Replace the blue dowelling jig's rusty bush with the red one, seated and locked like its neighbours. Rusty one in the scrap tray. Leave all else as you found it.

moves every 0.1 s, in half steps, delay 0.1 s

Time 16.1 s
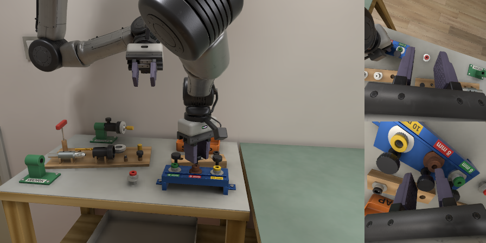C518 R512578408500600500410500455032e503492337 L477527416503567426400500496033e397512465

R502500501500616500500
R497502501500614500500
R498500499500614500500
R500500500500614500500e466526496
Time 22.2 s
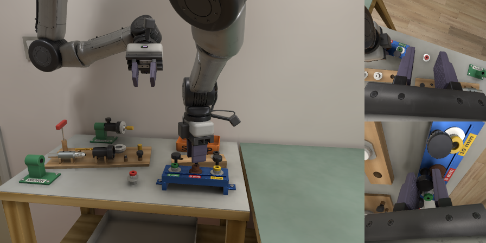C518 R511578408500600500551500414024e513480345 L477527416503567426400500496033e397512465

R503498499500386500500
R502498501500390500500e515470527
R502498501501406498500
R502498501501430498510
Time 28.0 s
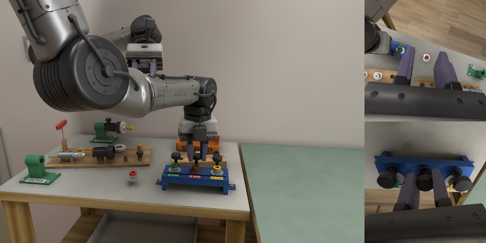C518 R511577408500600500598500521024e467513343 L477527416503567426400500496033e397512465

R503498499500386500500
R503498499500384500500
R503498499501382498500e551476482
R503498499501382498500
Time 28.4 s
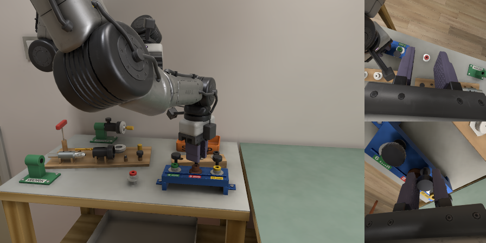C518 R511577408500600500542500591024e480508337 L477527416503567426400500496033e397512465

R503498499500384500500
R502498501500384500500e550472491
R502498501501384498500
R502498501501384498500
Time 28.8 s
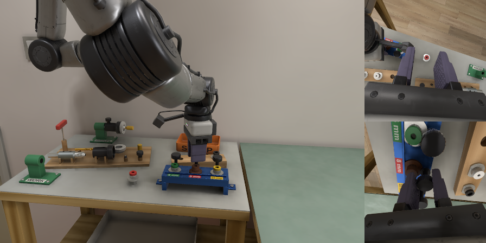C518 R511577408499600500460500592024e490502335 L477527416503567426400500496033e397512465

R502498501500384500500
R502498501500384500500
R502498501500382500500e541466504
R502498501500382500500
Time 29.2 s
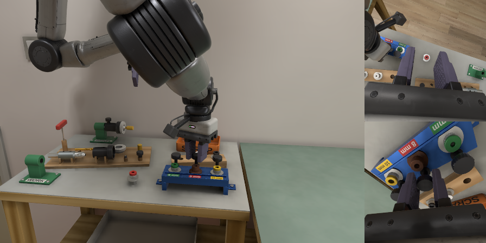C518 R512577408500600500409500542024e495498336 L477527416503567426400500496033e397512465

R502498501500384500500
R502498501500384500500
R502498501500384500500e535466512
R502498501500384500500
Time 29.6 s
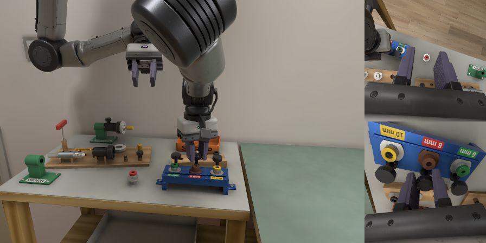C518 R512577408500600500408500460024e503492337 L477527416503567426400500496033e397512465

R502498501500384500500
R502498501500384500500
R502498501500384500500
R502498501500384500500e526464523
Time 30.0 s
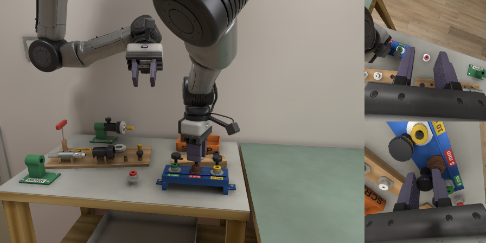C518 R512577408500600500468500405024e509486340 L477527416503567426400500496033e397512465

R502498501500384500500
R502498501500382500500
R502498501500382500500
R502498501500384500500
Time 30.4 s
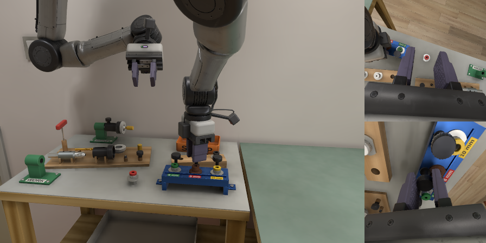C518 R512577408499600500549500413024e513479345 L477527416503567426400500496033e397512465

R503498499501386498500e516468526
R503498499501394498500
R503498499500410500510
R503498499500446500508
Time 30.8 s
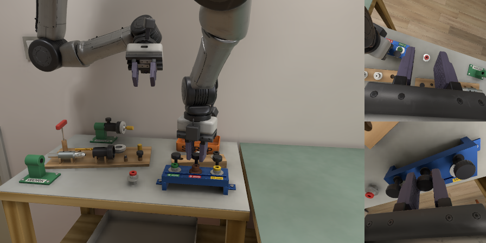C518 R512577408500600500597500475024e516474350 L477527416503567426400500496033e397512465

R503498499500480500500
hold
hold
R497500501
